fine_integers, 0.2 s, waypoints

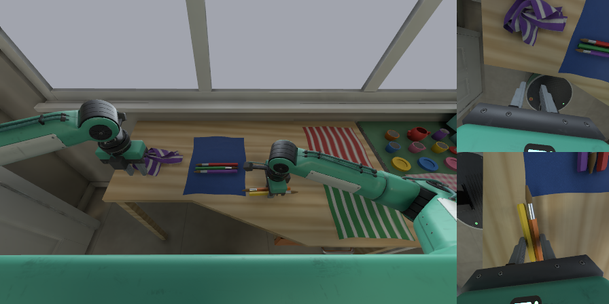R 427 -151 782, 0 -1 -100, 100 5 0, 30. L 430 283 911, 0 0 -100, 0 -100 0, 30. Base. Head 0 52. Camera 130 1 1395, 61 0 -79, 0 -100 0
42720,-15138,78218,21682,22706,-120,3029,43043,28254,91148,31383,34,-67,3029,0,0,0,-17,9072

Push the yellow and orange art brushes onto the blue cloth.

44103,-12598,78445,21698,22645,-63,2645,43025,28232,91165,31367,27,-43,3029,-1,-11,-1,-18,9072
